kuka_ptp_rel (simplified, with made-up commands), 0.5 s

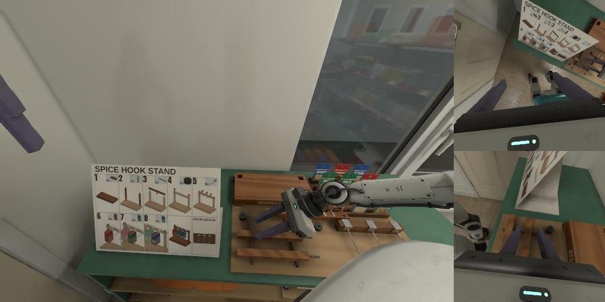R joints 85 97 -125 123 -63 22 -68, 341 -281 858, 38 59 -71, 84 -54 0, 44. L joints 149 25 -118 81 140 -101 47, 414 151 1279, 0 0 -100, 0 -100 0, 128. Torso joints 400. Base. Head -30 36. Camera 146 -44 1385, 70 -41 -59, -50 -87 0

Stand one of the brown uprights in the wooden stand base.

R: PTP_REL {A1 -0.23, A2 -3.10, A3 -5.44, A4 -3.51, A5 9.82, A6 -4.40, A7 -11.79}
